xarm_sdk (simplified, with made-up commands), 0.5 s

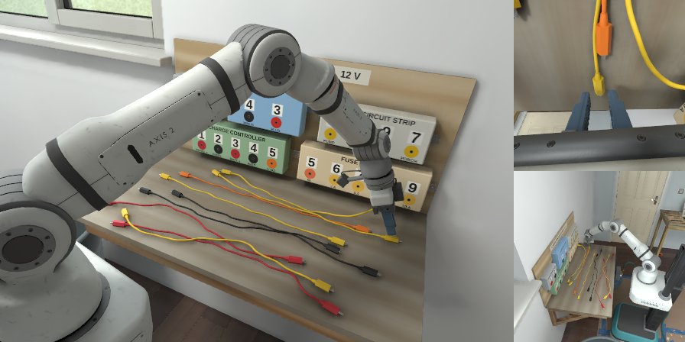R 688 -368 45, 9 -40 -91, 97 24 -1, 24. Camera -70 -435 547, 75 47 -48, 55 -83 6
arm.set_servo_cartesian([688.0, -367.8, 44.5, -179.6, 24.4, 103.9])
arm.set_gripper_position(183)

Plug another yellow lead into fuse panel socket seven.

arm.set_servo_cartesian([688.1, -371.0, 34.2, -179.6, 24.4, 104.0])
